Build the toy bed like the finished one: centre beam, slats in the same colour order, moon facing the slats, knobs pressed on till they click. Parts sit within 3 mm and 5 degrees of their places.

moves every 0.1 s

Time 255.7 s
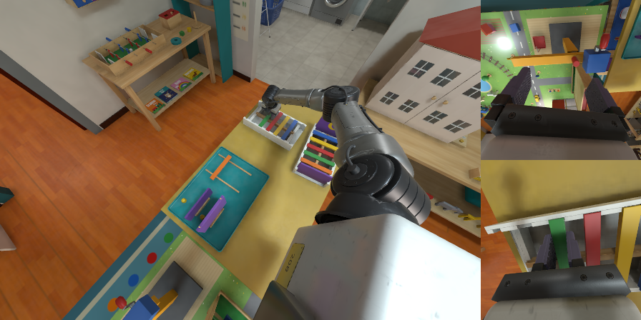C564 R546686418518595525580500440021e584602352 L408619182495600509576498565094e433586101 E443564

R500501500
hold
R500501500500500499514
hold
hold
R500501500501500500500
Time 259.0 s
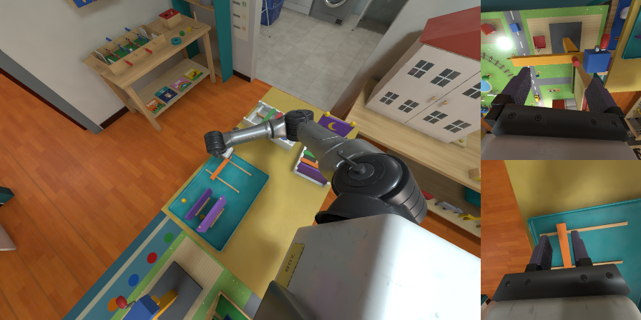C564 R484678345519594528582500443035e555622344 L408620181495600509576498564094e433587100 E443564

R496512496
R499509499
R500504500
hold
R500500500
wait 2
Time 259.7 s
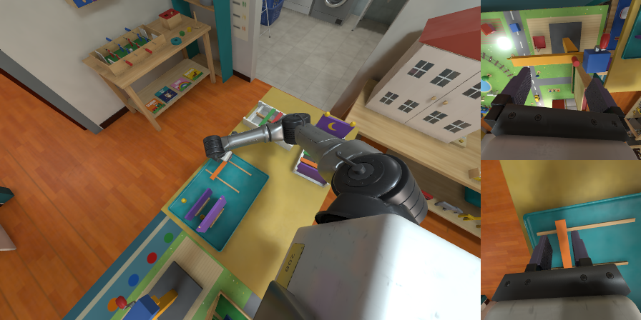C564 R483682344519594527582500443035e554624342 L408620181495600509576498564094e433586100 E443564

R499504499
R499510499
R498517497
R498522496
R498524496501501500500
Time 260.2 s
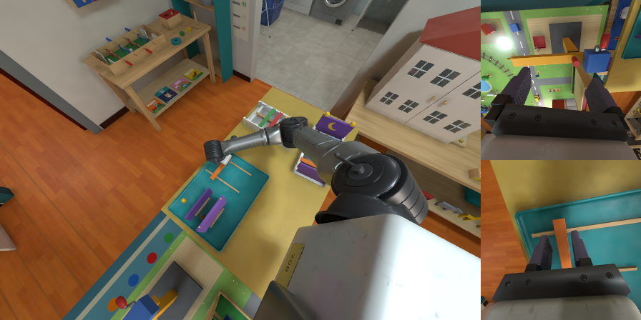C564 R482690343519594527582500443035e552627340 L408620181495600509576498564094e433586100 E443564

R498522498
R499515499500500500500
R500508500
R500503500
hold
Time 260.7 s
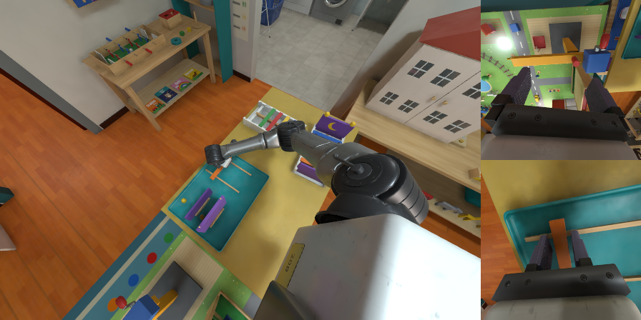C564 R481695342519594528582500443035e551629338 L408620181495600509576498564094e433586100 E443564

R500500500500500500465
R500500500
hold
hold
hold
hold
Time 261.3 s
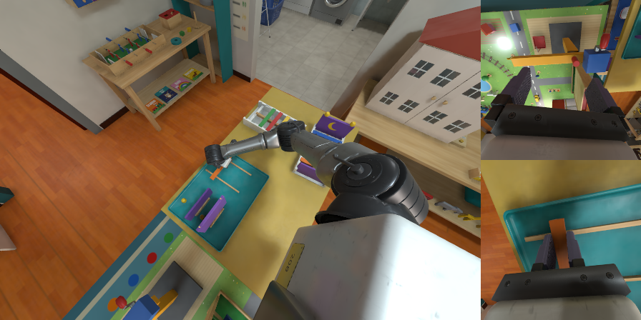C564 R481695342519594528582500443022e551630338 L408620181495600509576498564094e433586100 E443564

hold
hold
R500495501
R501489502
R504481507
R509476512500500501500
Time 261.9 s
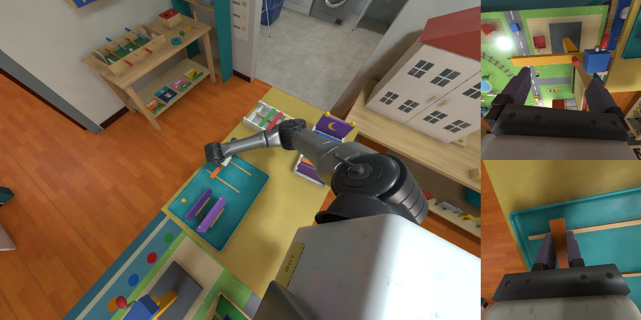C564 R482691343519594528582500443021e552628340 L408620181495600509576498564094e433586100 E443564

R515475521
R520479530501501501500
R524485537501501502500
R527491541501501503500
R530494543
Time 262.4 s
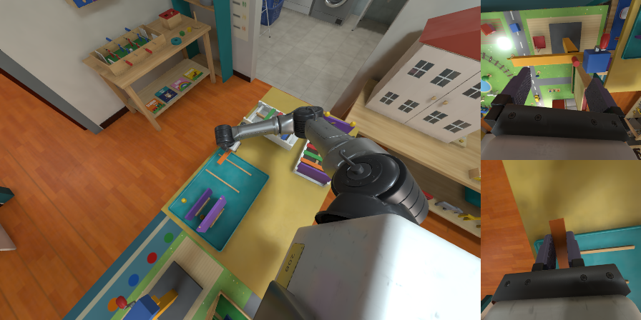C564 R493681360516594529581504442021e565618346 L408620181495599509576498564094e433586100 E443564

R530495543501500502500
R529496543502500503500e525478509
R529496543502501503500
R529495543501501502500
R529495543501500502500
